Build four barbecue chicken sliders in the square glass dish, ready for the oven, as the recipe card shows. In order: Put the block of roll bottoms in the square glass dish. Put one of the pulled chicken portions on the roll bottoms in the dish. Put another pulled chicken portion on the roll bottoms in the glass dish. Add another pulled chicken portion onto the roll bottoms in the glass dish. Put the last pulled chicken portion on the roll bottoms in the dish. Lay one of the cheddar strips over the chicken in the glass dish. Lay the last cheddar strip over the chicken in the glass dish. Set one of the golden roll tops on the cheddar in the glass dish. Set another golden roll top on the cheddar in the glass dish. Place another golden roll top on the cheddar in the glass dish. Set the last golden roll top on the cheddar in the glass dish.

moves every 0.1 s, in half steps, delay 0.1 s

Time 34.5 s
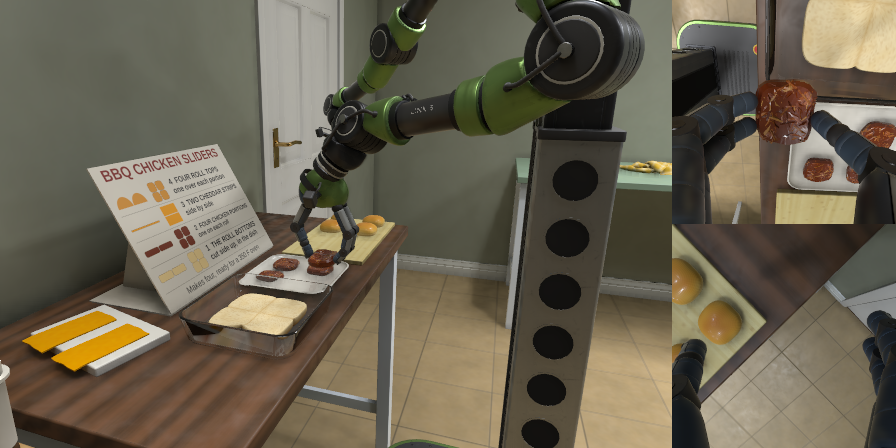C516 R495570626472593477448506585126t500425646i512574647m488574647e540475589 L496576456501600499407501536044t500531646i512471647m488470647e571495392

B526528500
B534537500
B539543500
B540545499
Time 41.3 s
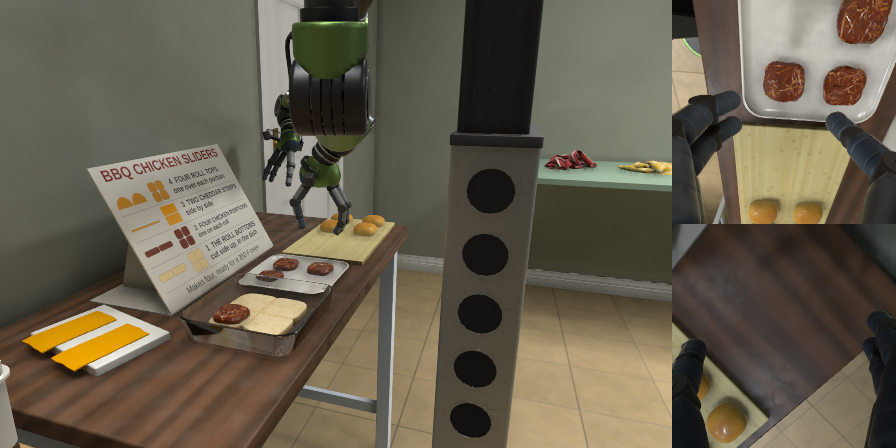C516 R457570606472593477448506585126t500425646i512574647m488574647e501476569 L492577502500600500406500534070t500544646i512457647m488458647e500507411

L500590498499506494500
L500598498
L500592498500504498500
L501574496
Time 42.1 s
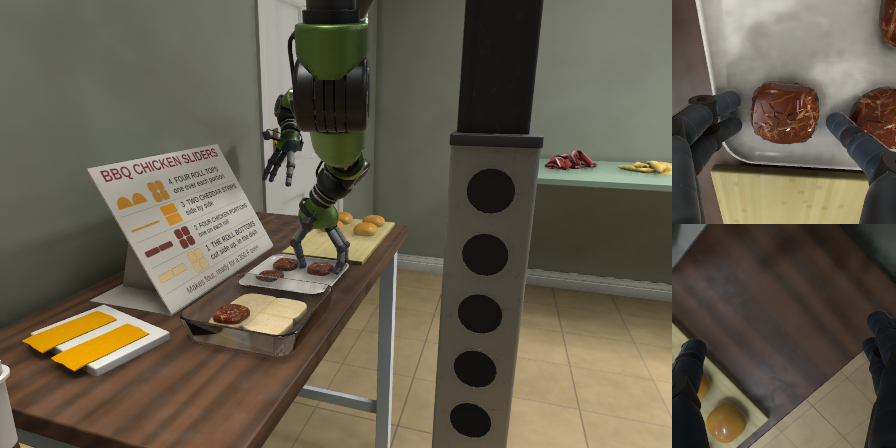C516 R457570606472593477448506585126t500425646i512574647m488574647e501476569 L492600502503600499407503537069t500544645i512457647m488458647e500506418

Lt500496500i500504500m500504500
Lt500488500i500512500m500512500
hold
Lt500488500i500505499m500505499
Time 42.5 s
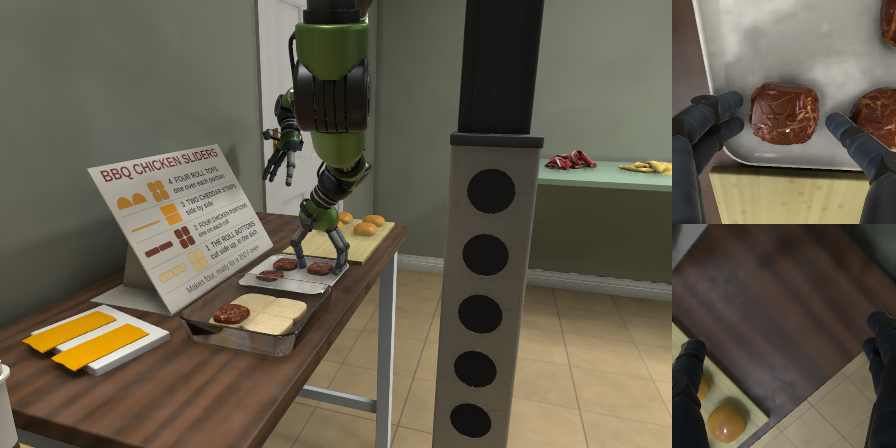C516 R457570606472593477448506585126t500425646i512574647m488574647e501476569 L492600502502600500407502537064t500542645i512461647m488462647e500506418

Lt500495500i500505499m500504499
Lt500495500i500503500m500503500
hold
hold
hold
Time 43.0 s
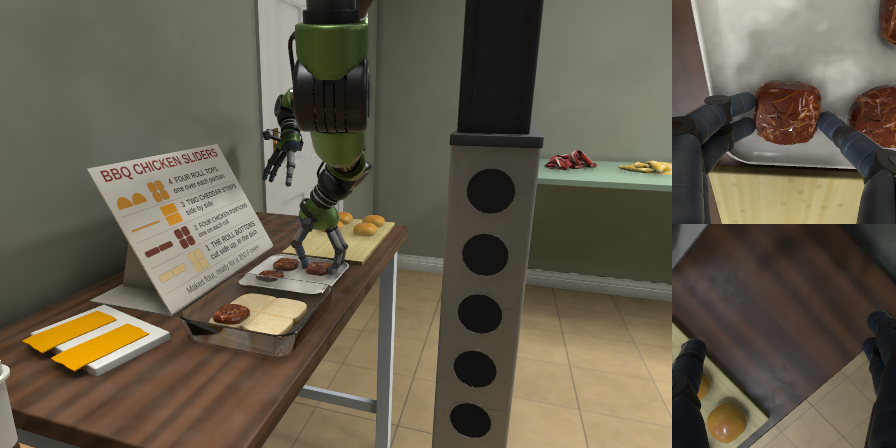C516 R457570606472593477448506585126t500425646i512574647m488574647e501476569 L492600502502600500407502537049t500536645i512469647m488469647e500506418

hold
Lt500495500
Lt500500501
Lt500496499i500503499m500503499
Lt500493499i500506499m500506499
Lt500490498i500508498m500508498
hold
Lt500491499i500506499m500506499
hold
Lt500494500i500503500m500504500
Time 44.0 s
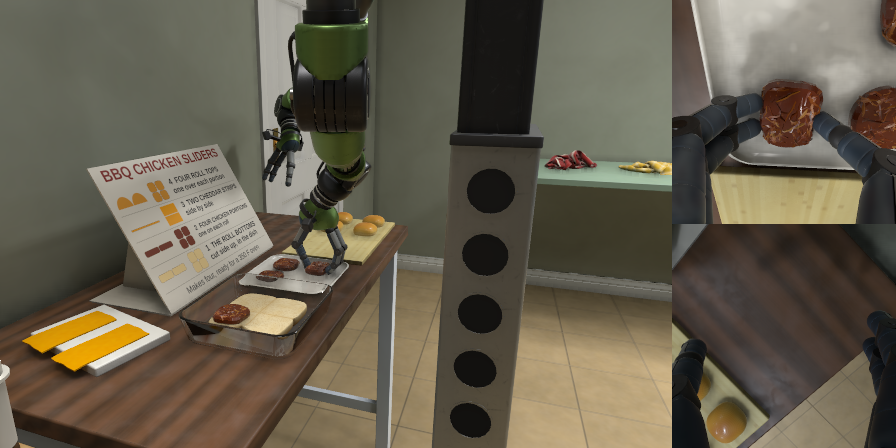C516 R457570606472593477448506585126t500425646i512574647m488574647e501476569 L492600502502600500407502537039t500531644i512475646m488475646e500506418

Lt500496500i500502500m500503500
Lt500497500i500501500m500502500
L501504494498500498500t500498500i500501500m500501500
L501502492497500495500t500499501
L501494492i500500501m500501500
L501480492t500500501m500501500
L499462492i500501500
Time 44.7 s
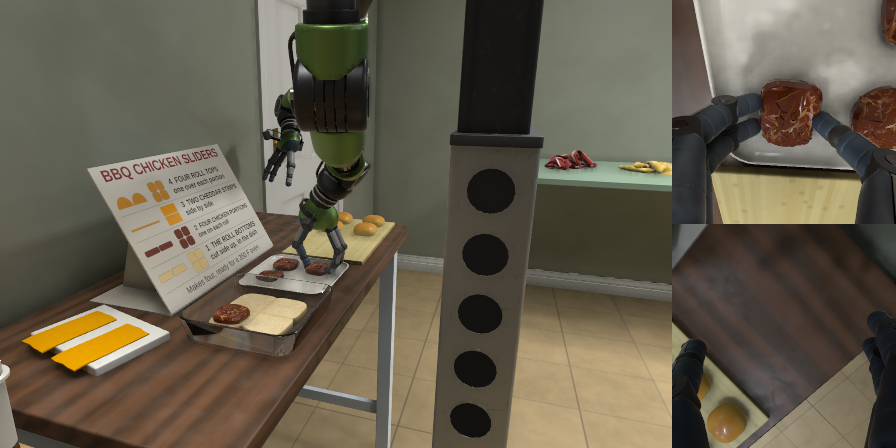C516 R457570606472593477448506585126t500425646i512574647m488574647e501476569 L492600502503600499407503537041t500532645i512474647m488474647e500506418

L499438496
L494420487
L487402476m500501500
L474400454
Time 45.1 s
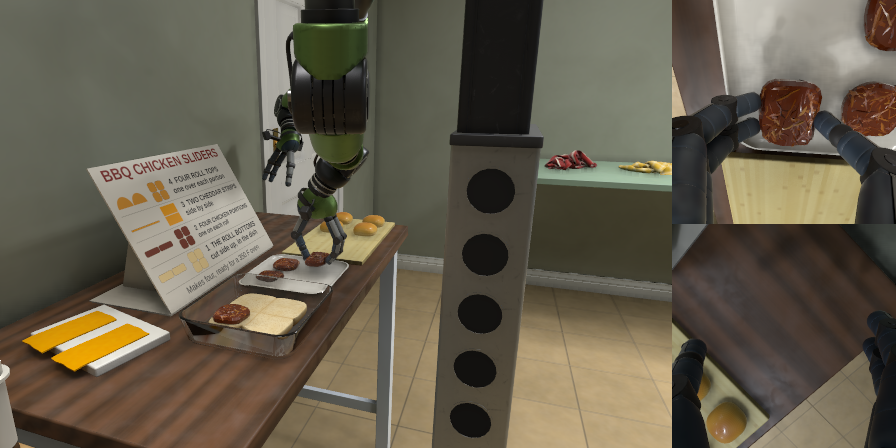C516 R457570606472593477448506585126t500425646i512574647m488574647e501476569 L492592501504600498407505537043t500533646i512474647m488473647e500507414

L461406434500500502500
L450426412
L440448397
L435468388500498502500
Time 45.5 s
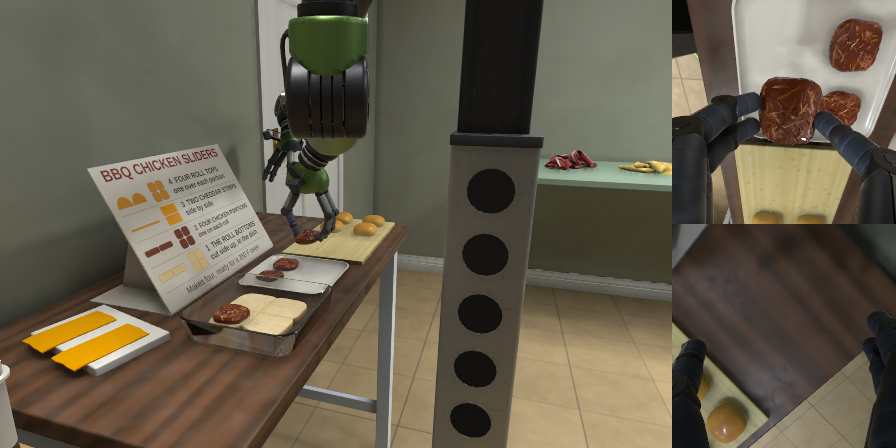C516 R457570606472593477448506585126t500425646i512574647m488574647e501476569 L486577492504600498407504537043t500533646i512474647m488473647e499507401

L433484384502498502500
L433496384i500501500
L433506384501498504500
L437510388
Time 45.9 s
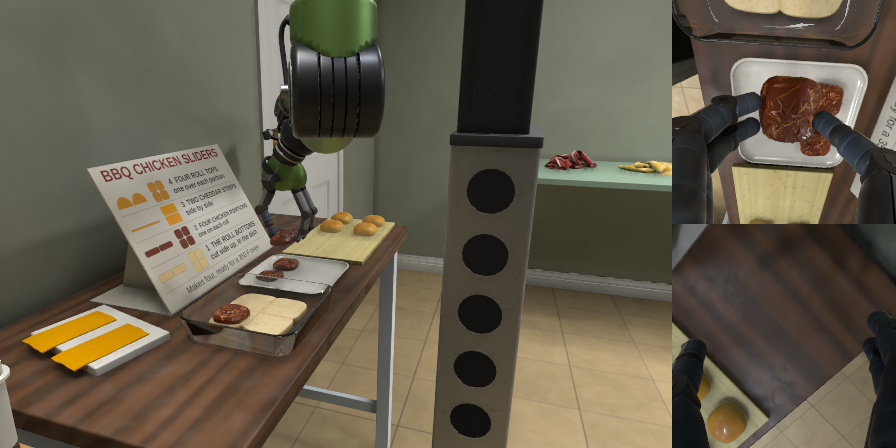C516 R457570606472593477448506585126t500425646i512574647m488574647e501476569 L475573475503600499407504536043t500533646i512474647m488473647e502505384

L442514395
L452514412
L463512432
L476508454
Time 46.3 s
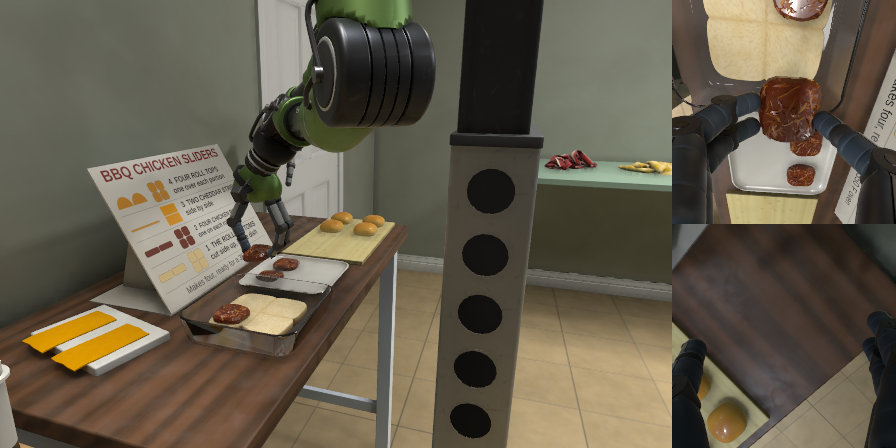C516 R457570606472593477448506585126t500425646i512574647m488574647e501475569 L465575458502600499407503536043t500533646i512473647m488473647e511501373

hold
L496502487500500502500
hold
hold
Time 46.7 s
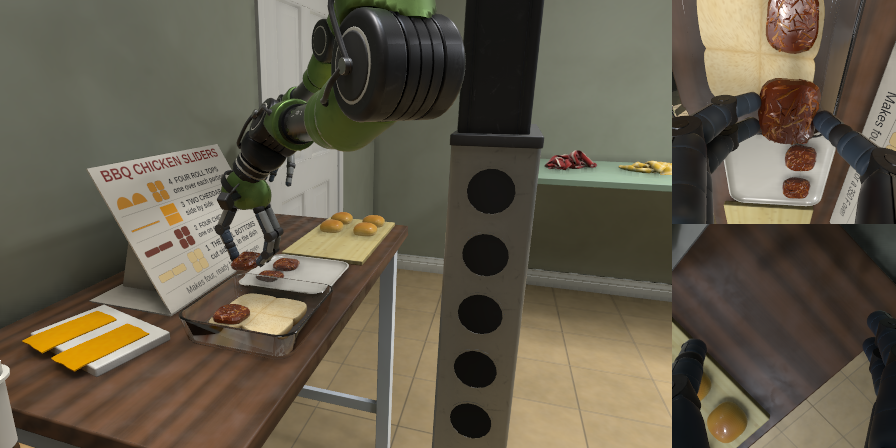C516 R457570606472593477448506585126t500425646i512574647m488574647e501475569 L462576452502600499407502536043t500533646i512473647m488473647e516500371

hold
L502514498502500502500
L502530500
L502554500501498504500
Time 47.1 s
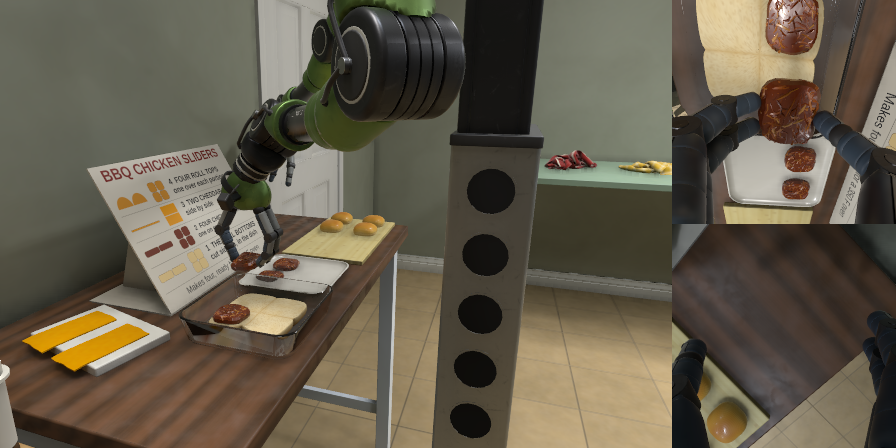C516 R457570606472593477448506585126t500425646i512574647m488574647e501475569 L462576452501600499407502536043t500533646i512473647m488473647e515500371

L502570500
L502572498
L502566498
L500552498
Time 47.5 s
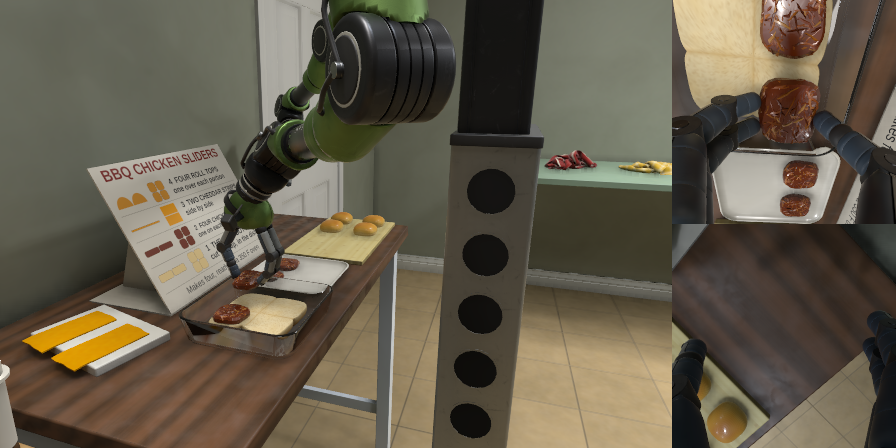C516 R457570606472593477448506585126t500425646i512574647m488574647e501476569 L462586452500600500406500535043t500533646i512473647m488473647e514501373

L501540496
L500524498t500500499i500498500m500498500
Lt500503500i500493500m500493500
L502502498t500505500i500490500m500491500
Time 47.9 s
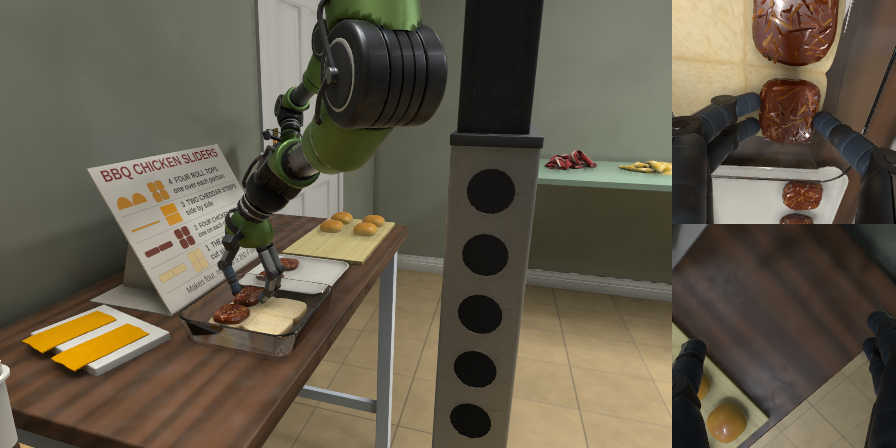C516 R457570606472593477448506585126t500425646i512574647m488574647e501476569 L462594452500600500406500535044t500534646i512473647m488473647e512502375

Li500492499m500492499
hold
Lm500498500
Li500499500
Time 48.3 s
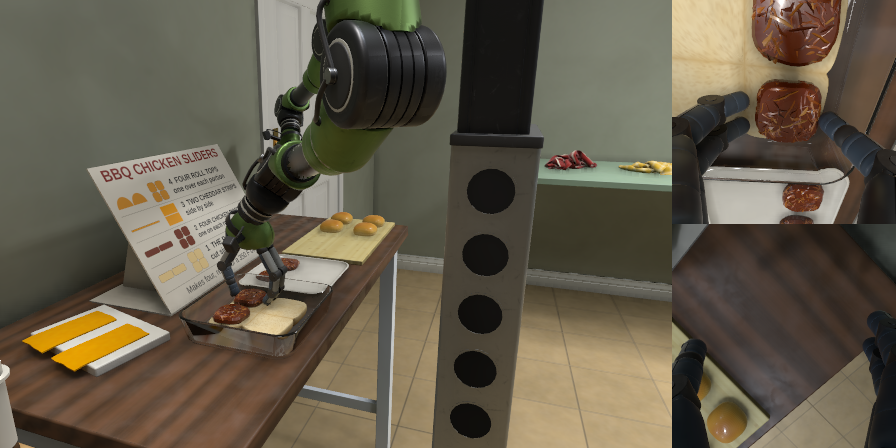C516 R457570606472593477448506585126t500425646i512574647m488574647e501476569 L462594453500600500406500535057t500538646i512464647m488464646e512502375

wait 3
L500500498
hold
hold
L500484498
L500466498502502500500
L500442498
L502426500
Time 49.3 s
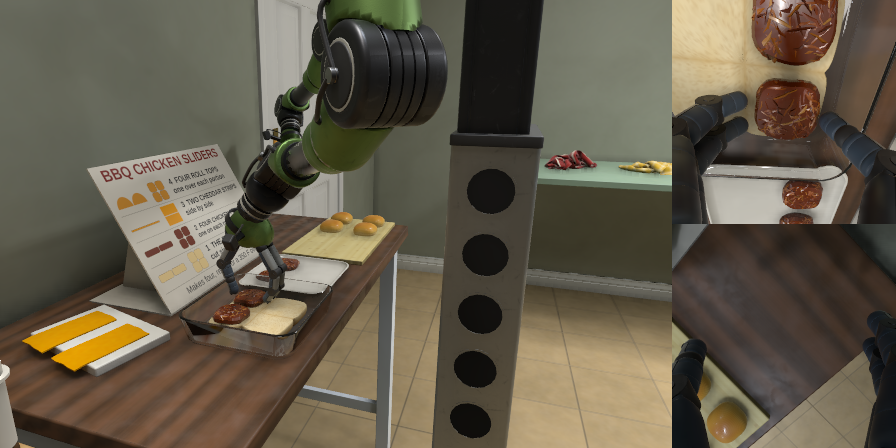C516 R457570606472593477448506585126t500425646i512574647m488574647e501475569 L462592453500600500406500535059t500538646i512463646m488463647e513501375

L502408512
L504400533t500504500i500496500m500496500
L507414566t500506500i500494500m500494500
L509440596i500495500
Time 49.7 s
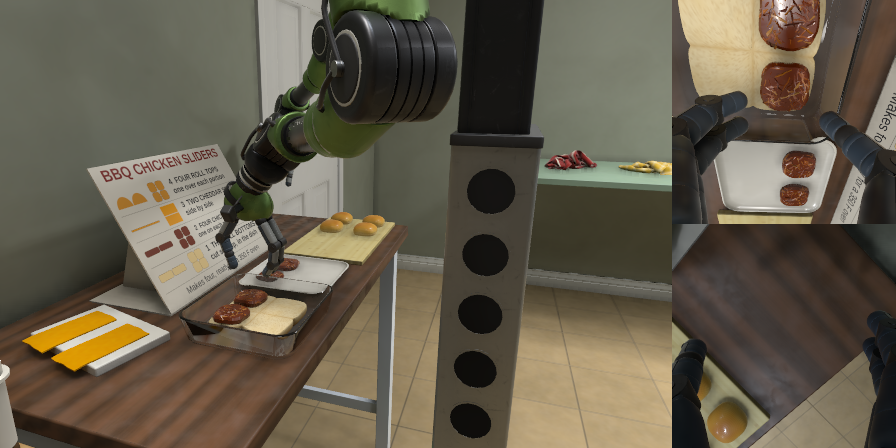C516 R457570606472593477448506585126t500425646i512574647m488574647e501475569 L462579454499600501407499536060t500539646i512462647m488462647e514500372

L510472618
L511496627498498498500
L511512621
L511520607
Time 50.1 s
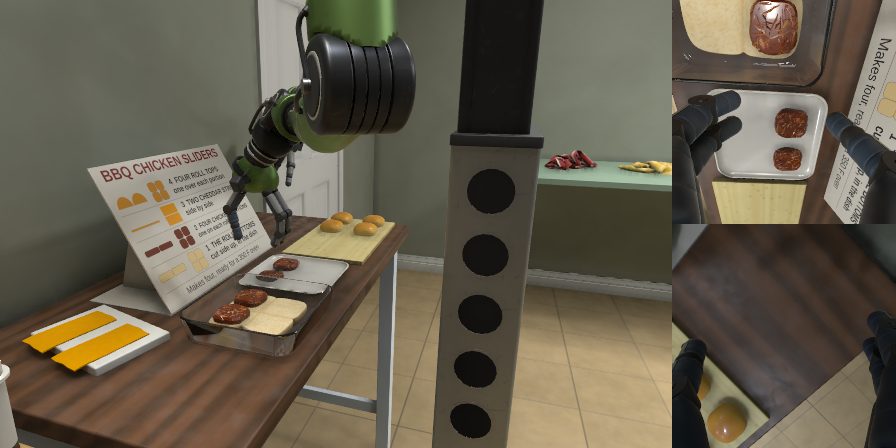C516 R457570606472593477448506585126t500425646i512574647m488574647e501475569 L463572471499600500407499535070t500544646i512457647m488457647e505505383

L509520584
L506516559
L504508533
L504504515502500500500
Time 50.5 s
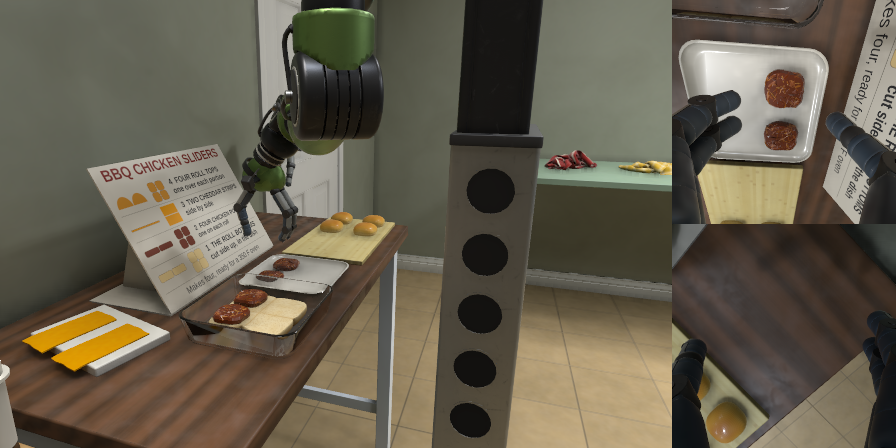C516 R457570606472593477448506585126t500425646i512574647m488574647e501476569 L465575487500600500406500535070t500544646i512457647m488457647e500507397

hold
L502500498
hold
hold
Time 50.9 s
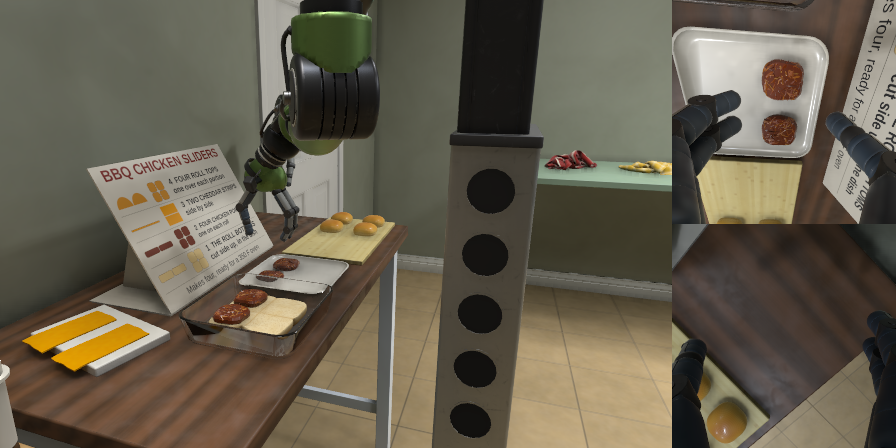C516 R457570606472593477448506585126t500425646i512574647m488574647e501476569 L465576489500600500406500535070t500544646i512457647m488457647e500507399

L503518496500498498500
L503540494
L503570494499498496500
L503590494499498496500
L505598495
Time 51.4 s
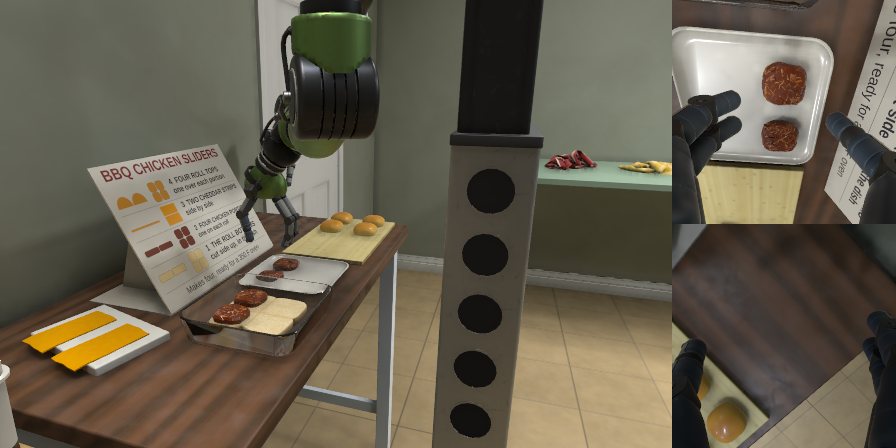C516 R457570606472593477448506585126t500425646i512574647m488574647e501476569 L465581489501600500406501534070t500544646i512457647m488457647e500507400

L503592496
L503576496
L502556498
L503534496500500500500
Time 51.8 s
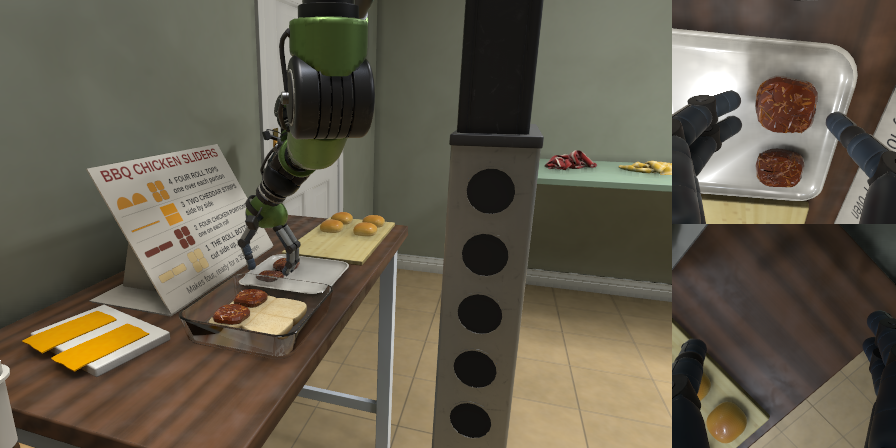C516 R457570606472593477448506585126t500425646i512574647m488574647e501476569 L465596489503600499406503533070t500544646i512457647m488457647e499507405

hold
Lt500496500i500504500m500504500
Lt500488500i500512500m500512500
Li500512500
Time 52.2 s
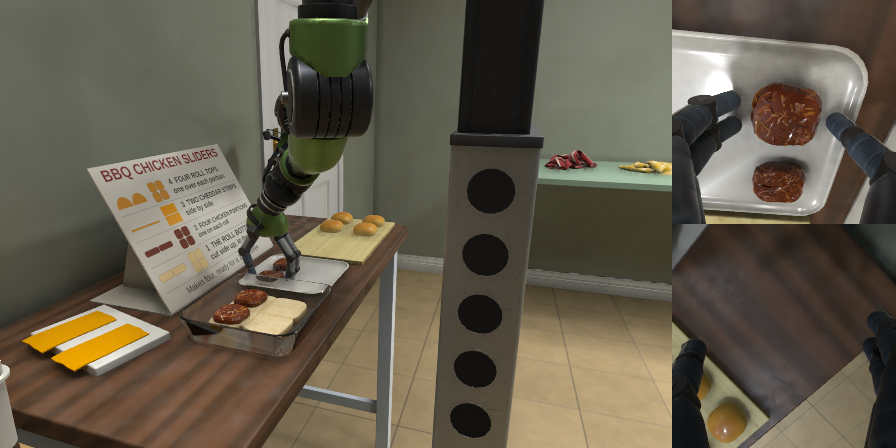C516 R457570606472593477448506585126t500425646i512574647m488574647e501476569 L465600489502600499406502533069t500544645i512458647m488458647e498507407

L503506496t500488500i500505500m500505500
Lt500495500i500504500m500505500
Lt500495500
hold
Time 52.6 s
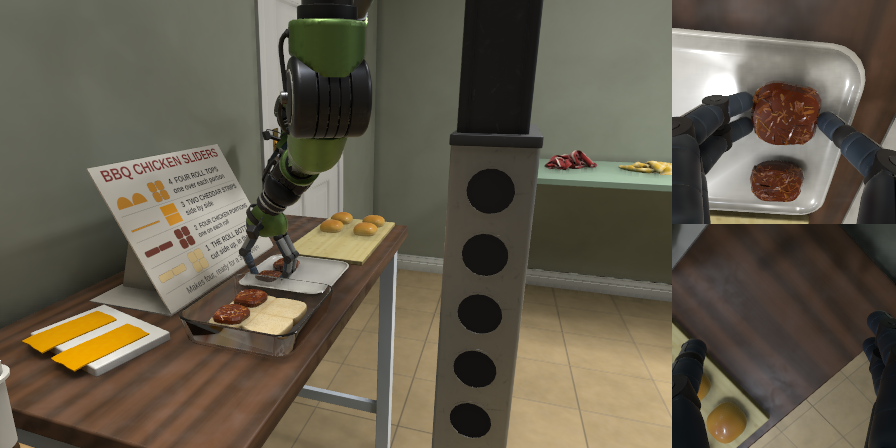C516 R457570606472593477448506585126t500425646i512574647m488574647e501476569 L465600489501600500406501533051t500536645i512468647m488468647e498507407

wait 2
Lt500495500
hold
Lt500500501
Lt500497499i500503499m500504499
Lt500493499i500506499m500506499
Lt500490498i500507498m500508498
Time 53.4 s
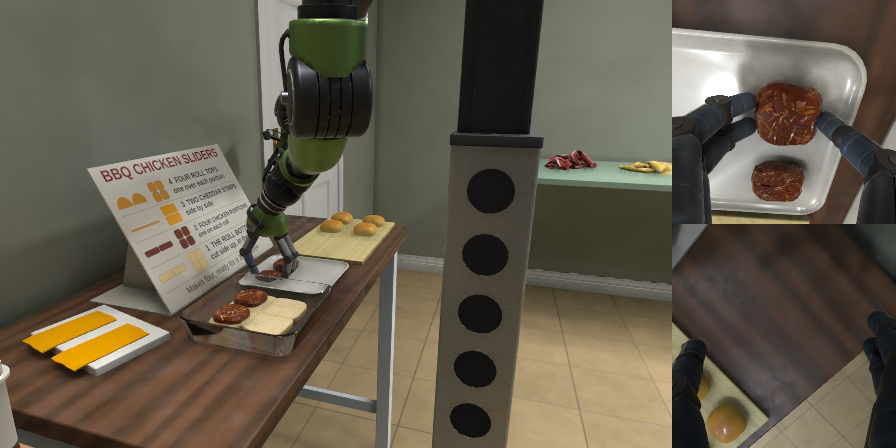C516 R457570606472593477448506585126t500425646i512574647m488574647e501476569 L465600489501600500406502533048t500536645i512470646m488471647e498507407

Li500506499
Lt500491499i500505499m500506499
Lt500494500i500504500
Li500503500m500503500
Lt500496500i500502500
Lt500497500i500501500m500502500
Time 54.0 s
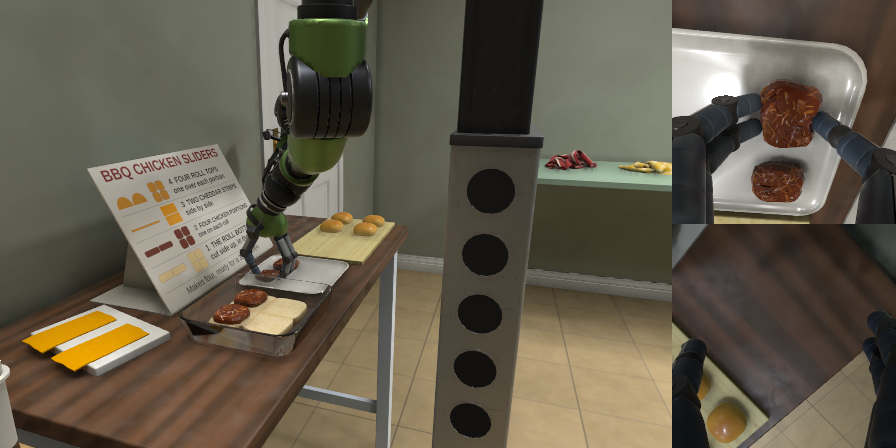C516 R457570606472593477448506585126t500425646i512574647m488574647e501476569 L465600489502600500406502533040t500532644i512475646m488475646e498507407

L503504494499500496500t500498501i500500501m500501500
L503502492t500499501
L503494492t500500501i500499500m500499500
L503480492499502496500m500501500
L503460494m500501500
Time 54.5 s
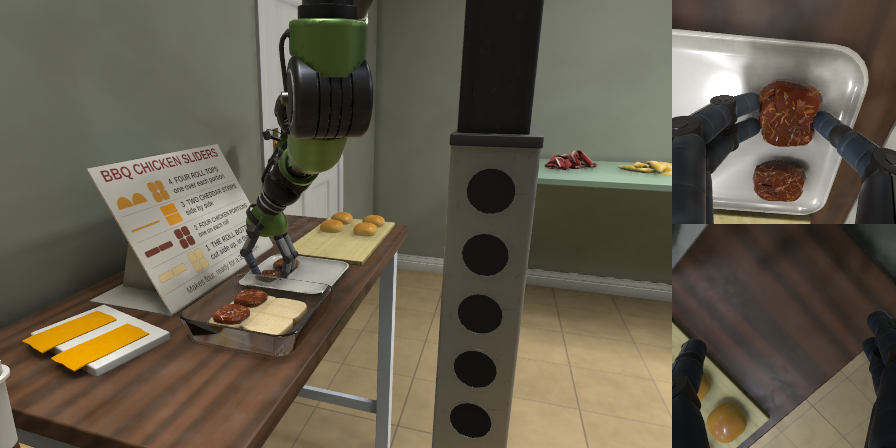C516 R457570606472593477448506585126t500425646i512574647m488574647e501476569 L466600488503600499406503533043t500533645i512473647m488473647e498507406

L501438496i500501500
L502418486
L504400470
L508398445
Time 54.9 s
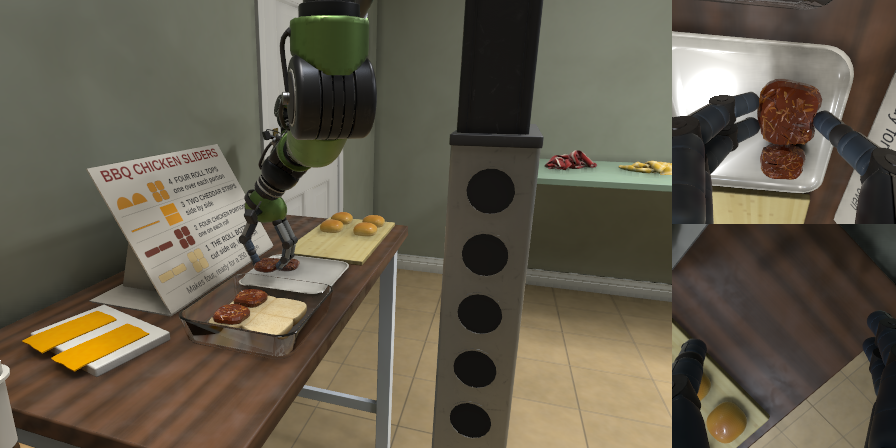C516 R457570606472593477448506585126t500425646i512574647m488574647e501476569 L466590488504600499406504534044t500533646i512472647m488473647e499507403

L510406417500500502500
L513428393
L515448377
L516468369
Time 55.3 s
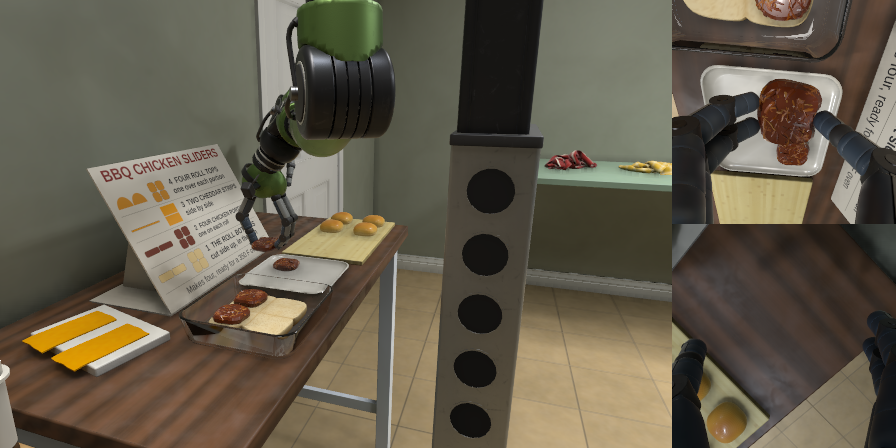C516 R457570606472593477448506585126t500425646i512574647m488574647e501476569 L467575475503600499406504534044t500533646i512472647m488473647e503506389

L517484363500502502500
L517496363
L517504363
L516510369500500502500
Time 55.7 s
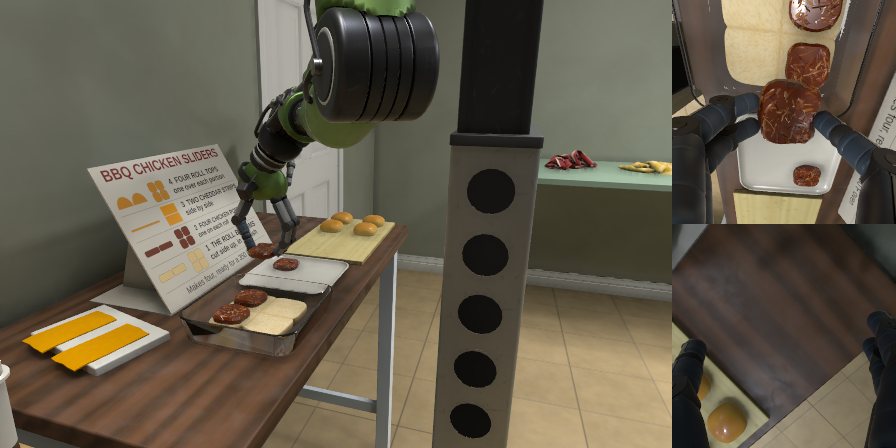C516 R457570606472593477448506585126t500425646i512574647m488574647e501476569 L470573453503600499406503535044t500533646i512472647m488473647e510500369

L515514377
L514514397502500502500
L511512421
L509508447500502502500
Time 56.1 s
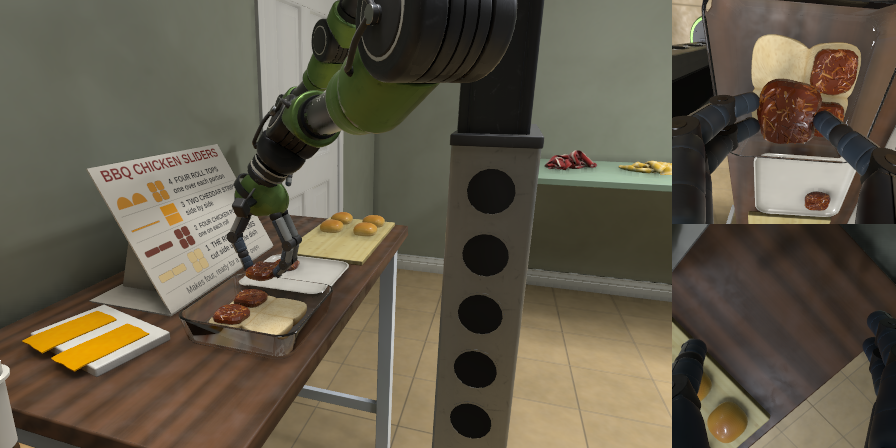C516 R457570606472593477448506585126t500425646i512574647m488574647e501475569 L472575435502600500406502535044t500533646i512472647m488473647e521491356

hold
hold
hold
hold
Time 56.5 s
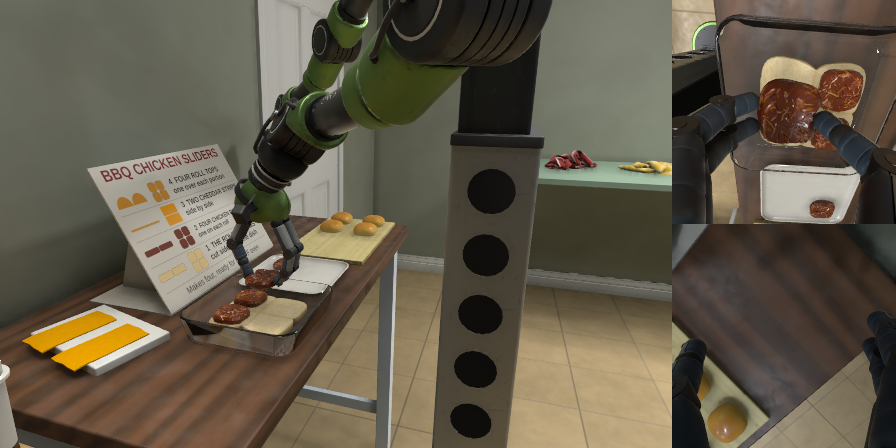C516 R457570606472593477448506585126t500425646i512574647m488574647e501475569 L473576430501600499407502536044t500533646i512472647m488473647e526487353

hold
L503516496
L502532498502500502500
L502556498
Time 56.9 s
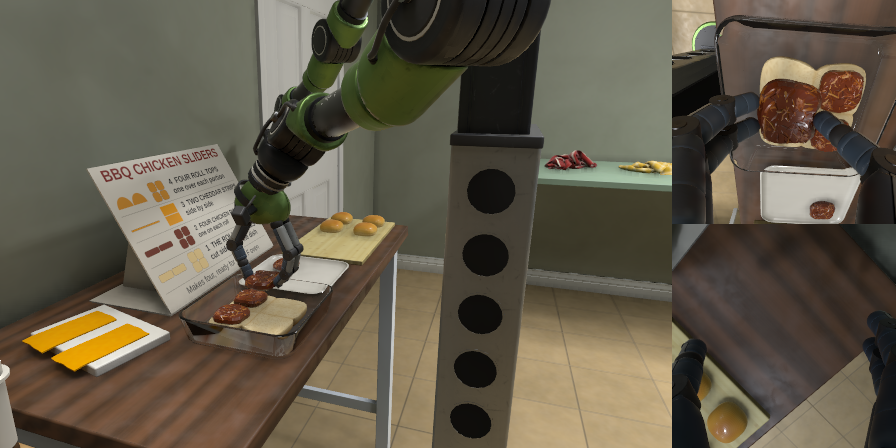C516 R457570606472593477448506585126t500425646i512574647m488574647e501475569 L473577430501600499407502536044t500533646i512472647m488473647e526487353

L502572500504500503500
L502574500
L502568500
L502552498
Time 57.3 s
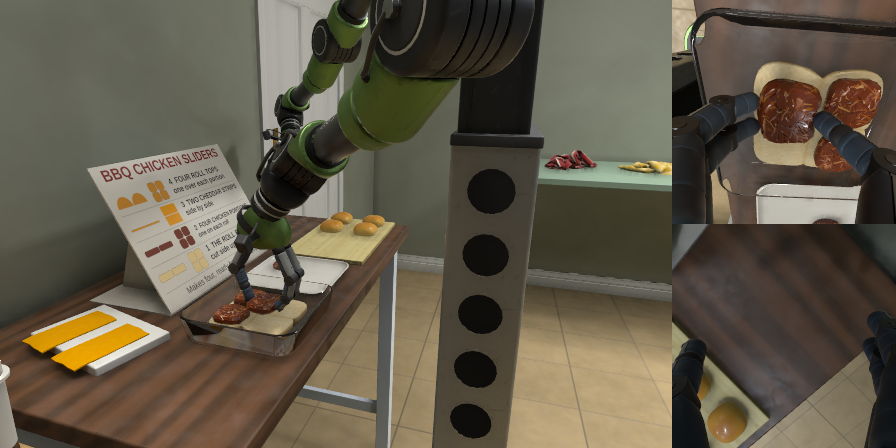C516 R457570606472593477448506585126t500425646i512574647m488574647e501475569 L473588430500600500407500536044t500533646i512472647m488473647e524490356

L502540498
L503524496t500500499i500498500m500499500
L505512497t500503500i500494500m500494500
L506504497t500505500i500491500m500491500
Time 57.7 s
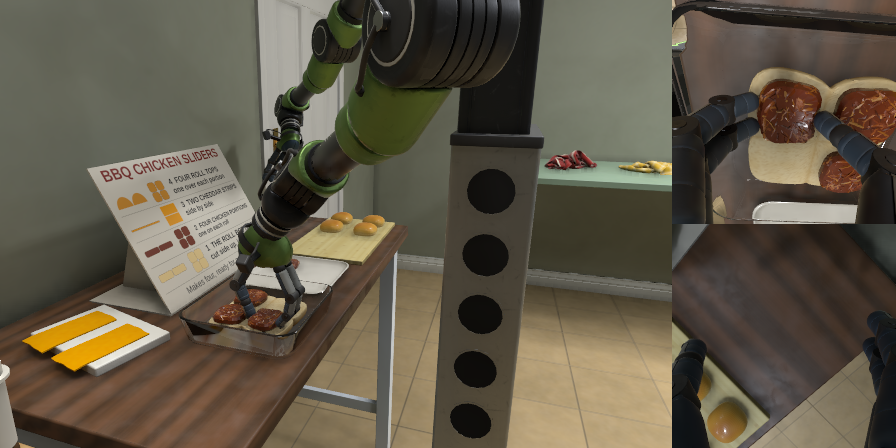C516 R457570606472593477448506585126t500425646i512574647m488574647e501475569 L473594430500600501407500536046t500534645i512471647m488472647e522492358

L508500497m500491499
L507500495m500495500
hold
hold
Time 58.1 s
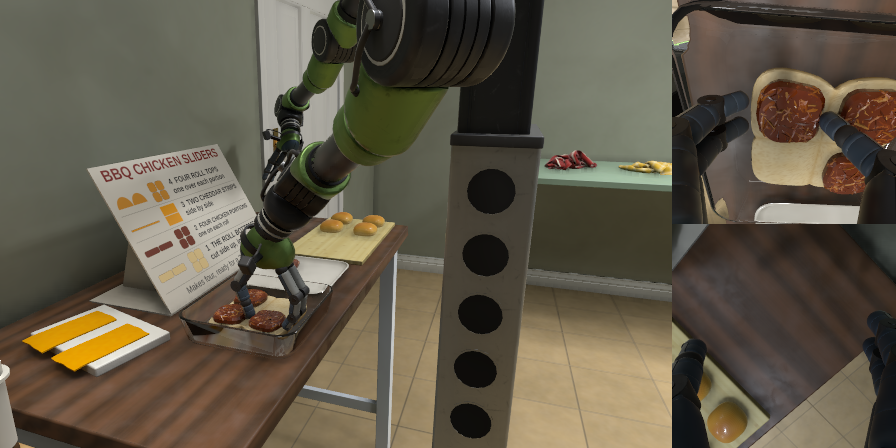C516 R457570606472593477448506585126t500425646i512574647m488574647e501475569 L474594430500600501407500536058t500538646i512464647m488463647e521492357

L502500498
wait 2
L502482498
L502462500498498502500
L502434500
L501416504
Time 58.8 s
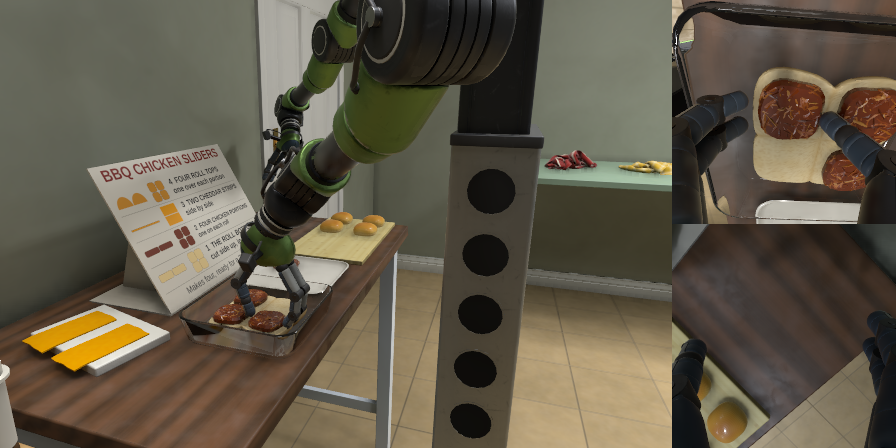C516 R457570606472593477448506585126t500425646i512574647m488574647e501475569 L474592430500600500406500535059t500539646i512463647m488463647e521491356

L500400526
L503396553t500504500i500495500m500496500
L502412589500498500500t500506500i500494500m500494500
L500436617t500505500
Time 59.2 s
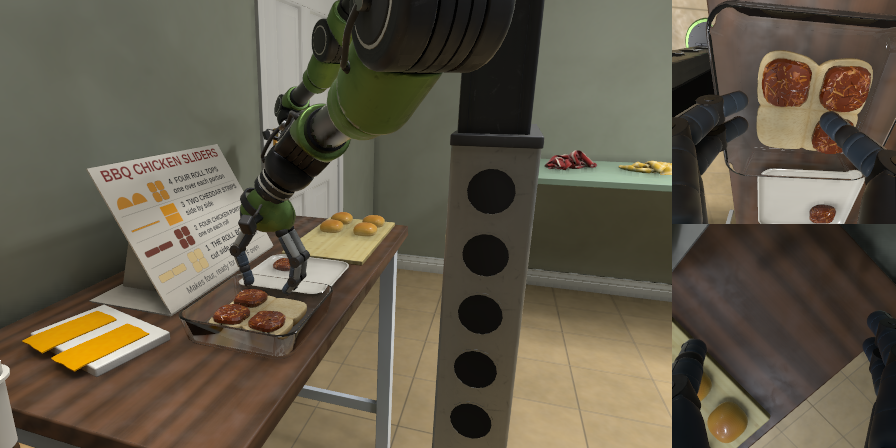C516 R457570606472593477448506585126t500425646i512574647m488574647e501475569 L474578433499600500406499535060t500539646i512462647m488462647e518489352

L499462635500496498500
L500478643500496498500
L502490646500496500500
L502498646500496500500
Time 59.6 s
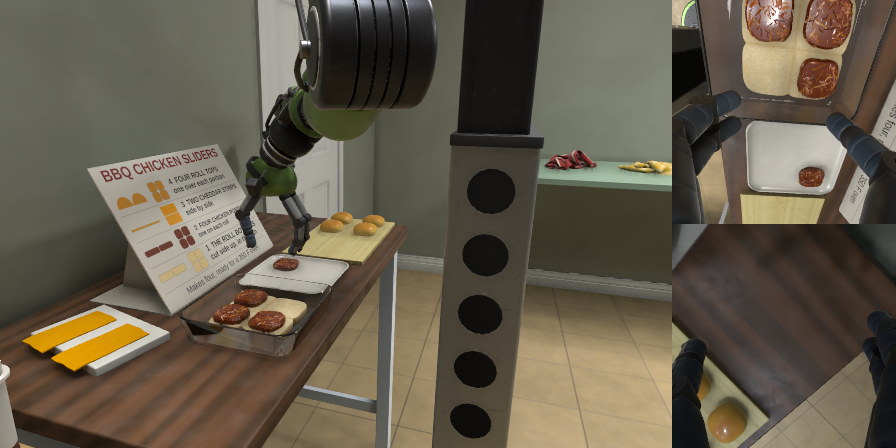C516 R457570606472593477448506585126t500425646i512574647m488574647e501475569 L473569453500600500406500533069t500544646i512458647m488457647e507498364

L500504643500496500500
L500510643500496500500
L498516643500496500500
L499522641500496500500
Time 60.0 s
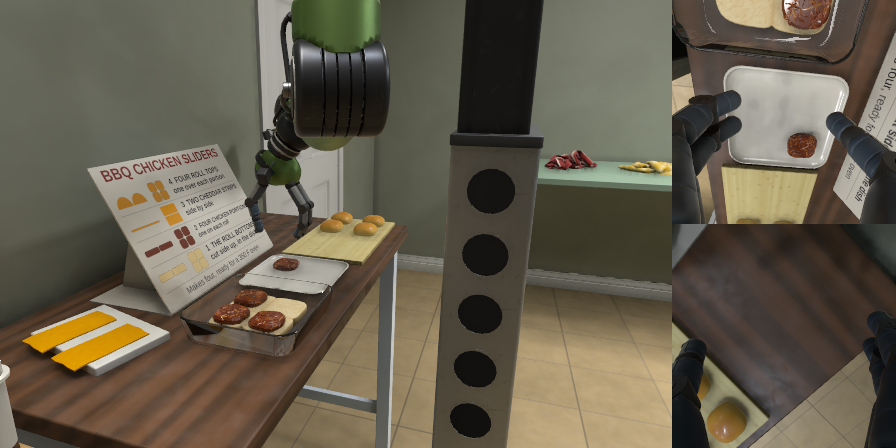C516 R457570606472593477448506585126t500425646i512574647m488574647e501476569 L473570477500600499405500531070t500544646i512458647m488457647e501505386

L499524635
L499526623502496500500
L501522597
L500516571
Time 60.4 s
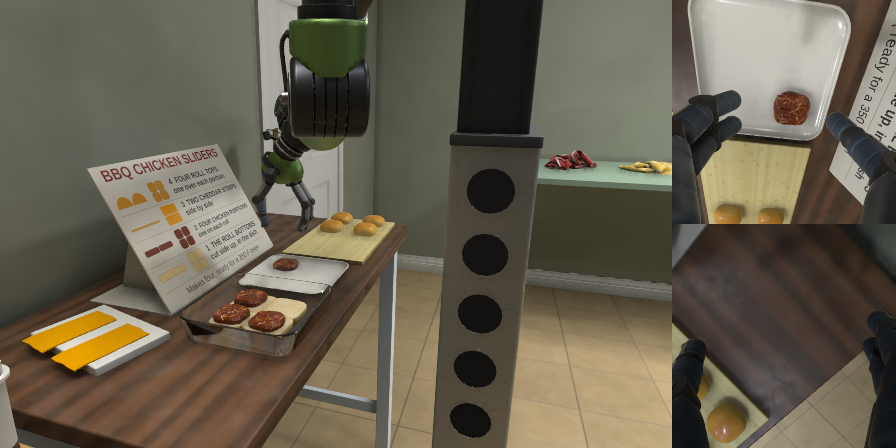C516 R457570606472593477448506585126t500425646i512574647m488574647e501476569 L473574499500600499404500529070t500544646i512458647m488457647e498507409

L501508538
hold
R503496494
hold
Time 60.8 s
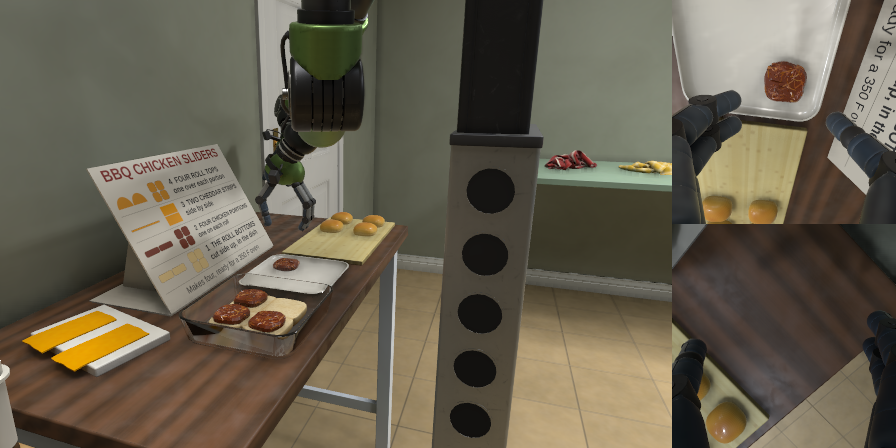C516 R457570606472593477448506585126t500425646i512574647m488574647e502476569 L472576509500600499404500528070t500544646i512458647m488457647e498506419

hold
hold
L500518498500500498500
L500538498499502496500
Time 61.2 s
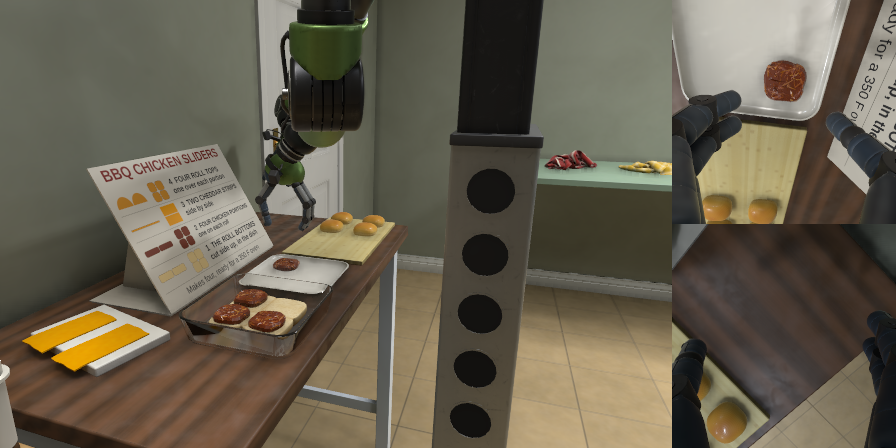C516 R457570606472593477448506585126t500425646i512574647m488574647e502476569 L472576509500600500404500528070t500544646i512458647m488457647e498506419

L501568496499504494500
L501590496
L501598494501504496500
L501592496500502498500
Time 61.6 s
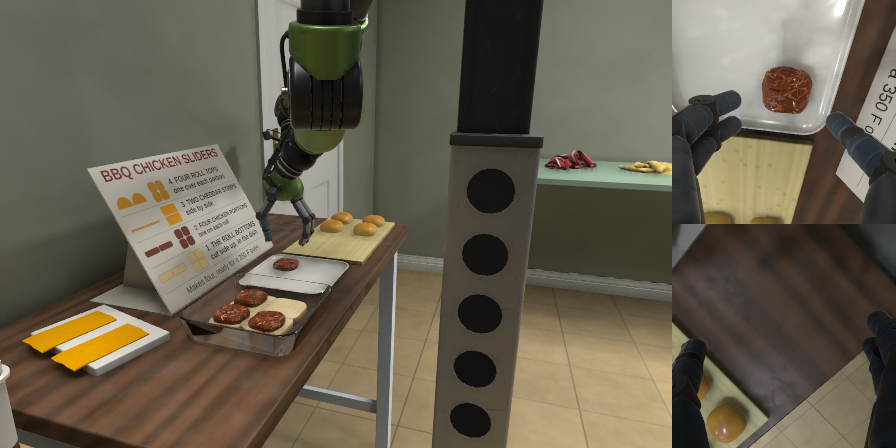C516 R457570606472593477448506585126t500425646i512574647m488574647e502476569 L472587509502600499405503530070t500544646i512458647m488457647e497506421

L501574496
L501554496
L500532498
hold
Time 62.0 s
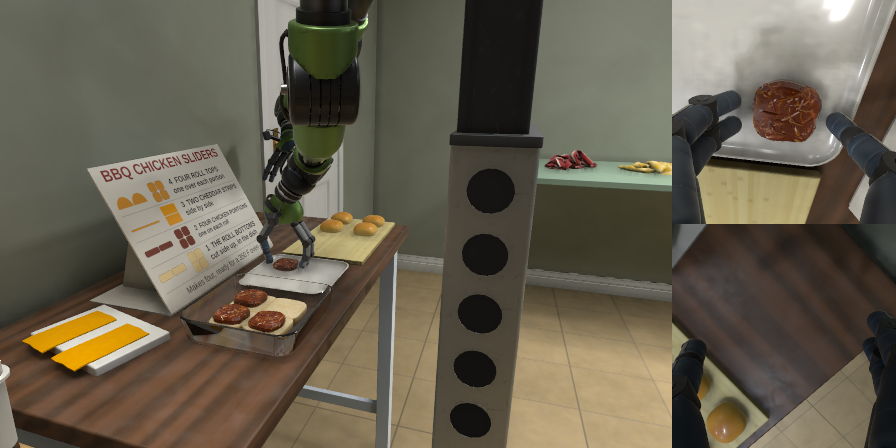C516 R457570606472593477448506585126t500425646i512574647m488574647e502476569 L472599509503600499405503530070t500544646i512458647m488457647e496505426

hold
Lt500492500i500508500m500508500
Lt500488501i500512500m500512500
L503506496i500512500m500512500
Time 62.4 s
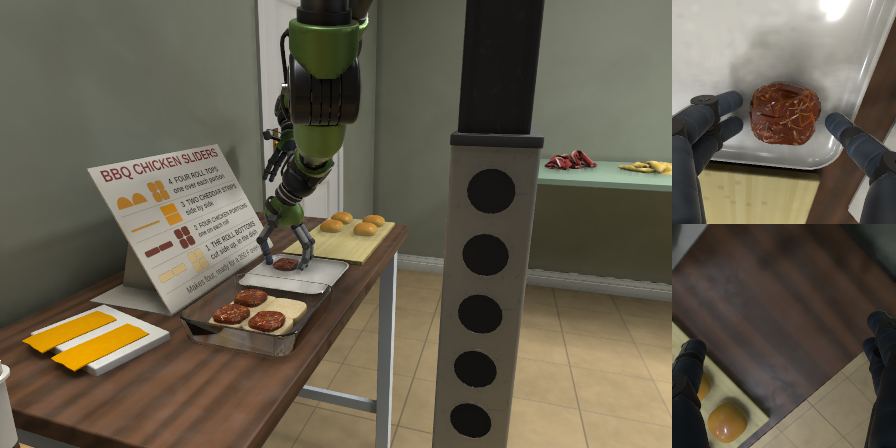C516 R457570606472593477448506585126t500425646i512574647m488574647e502476569 L472600509502600499405502530064t500542645i512461647m488461647e496504427

Lt500496500i500502500m500502500
Lt500491499i500504499m500504499
Lt500488498i500506499m500506499
hold
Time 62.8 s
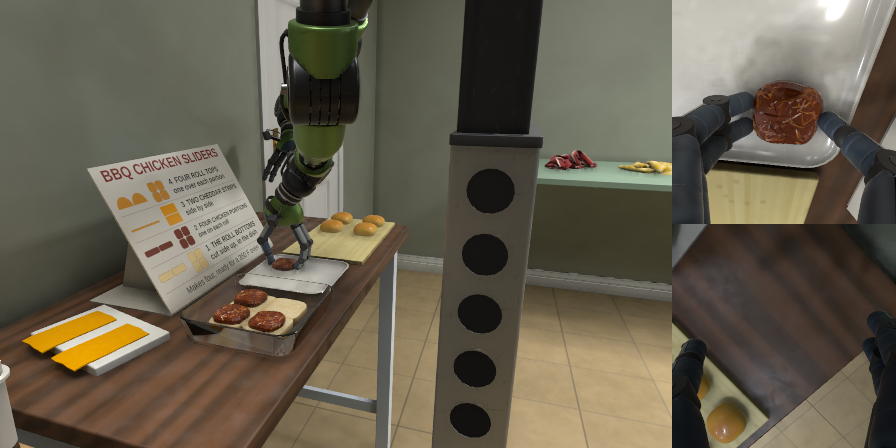C516 R457570606472593477448506585126t500425646i512574647m488574647e501476569 L472600509502600500405502530051t500536645i512469647m488468647e496504427

Lt500490499i500506499m500506499
Lt500491499i500506499m500506499
hold
Lt500493499m500504499
Lt500495500i500503500m500502500
Lt500497500i500502500m500501500
L505504493499500496500t500498500i500501500
L505500491m500501500
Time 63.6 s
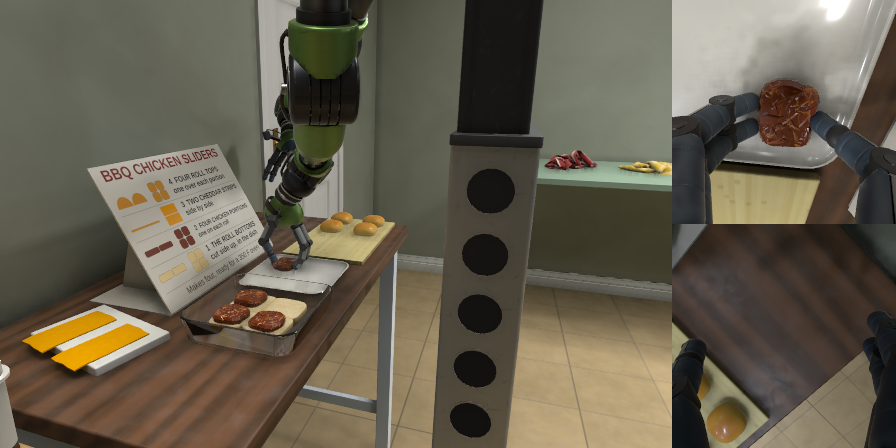C516 R457570606472593477448506585126t500425646i512574647m488574647e502476569 L472600509502600499405502530040t500530645i512472647m488473646e496504427

L505486491t500498501i500501500m500500501
L503470490t500498501m500499500
L501444494i500501500
L499424490m500501500
